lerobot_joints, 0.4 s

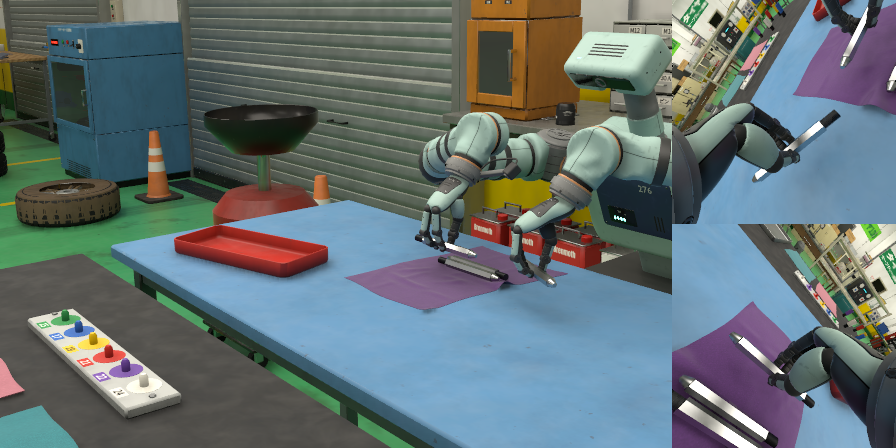R joints 110 34 -54 82 94 -118 103, 660 -2 63, -1 0 -100, 100 0 -1, 9, tips 12 25 104, 18 46 105, 3 47 104. L joints 113 74 -71 94 110 -78 50, 659 204 70, -1 0 -100, -93 36 1, 8, tips 11 -24 104, 18 -45 105, 2 -46 104. Torso joints 80. Base. Camera 1624 1143 495, -53 -81 -25, -83 55 -3
{"right_j1.pos": 110.1, "right_j2.pos": 34.3, "right_j3.pos": -54.1, "right_j4.pos": 81.9, "right_j5.pos": 94.3, "right_j6.pos": -117.8, "right_j7.pos": 103.2, "right_grip.pos": 11, "right_thumb_x.pos": 12.2, "right_thumb_y.pos": 25.3, "right_thumb_z.pos": 103.9, "right_index_x.pos": 17.6, "right_index_y.pos": 45.7, "right_index_z.pos": 104.9, "right_middle_x.pos": 2.6, "right_middle_y.pos": 47.4, "right_middle_z.pos": 103.7, "left_j1.pos": 112.7, "left_j2.pos": 74.3, "left_j3.pos": -70.9, "left_j4.pos": 94.1, "left_j5.pos": 109.8, "left_j6.pos": -78.1, "left_j7.pos": 49.9, "left_grip.pos": 10, "left_thumb_x.pos": 11.1, "left_thumb_y.pos": -24.4, "left_thumb_z.pos": 104.0, "left_index_x.pos": 17.8, "left_index_y.pos": -44.5, "left_index_z.pos": 105.4, "left_middle_x.pos": 2.0, "left_middle_y.pos": -46.2, "left_middle_z.pos": 104.1, "t1.pos": 80.4, "forward.pos": 0.0, "left.pos": 0.0, "turn_left.pos": 0.0}

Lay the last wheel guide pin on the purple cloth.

{"right_j1.pos": 109.9, "right_j2.pos": 34.5, "right_j3.pos": -54.1, "right_j4.pos": 82.5, "right_j5.pos": 93.8, "right_j6.pos": -117.8, "right_j7.pos": 103.5, "right_grip.pos": 0, "right_thumb_x.pos": 17.2, "right_thumb_y.pos": 58.0, "right_thumb_z.pos": 87.5, "right_index_x.pos": 16.4, "right_index_y.pos": 24.4, "right_index_z.pos": 92.9, "right_middle_x.pos": 3.5, "right_middle_y.pos": 39.1, "right_middle_z.pos": 99.7, "left_j1.pos": 116.3, "left_j2.pos": 74.5, "left_j3.pos": -75.3, "left_j4.pos": 97.0, "left_j5.pos": 103.9, "left_j6.pos": -83.8, "left_j7.pos": 71.9, "left_grip.pos": 0, "left_thumb_x.pos": 18.3, "left_thumb_y.pos": -59.5, "left_thumb_z.pos": 86.1, "left_index_x.pos": 15.8, "left_index_y.pos": -22.0, "left_index_z.pos": 93.0, "left_middle_x.pos": 3.7, "left_middle_y.pos": -37.2, "left_middle_z.pos": 99.3, "t1.pos": 80.5, "forward.pos": 0.1, "left.pos": 0.0, "turn_left.pos": 0.0}
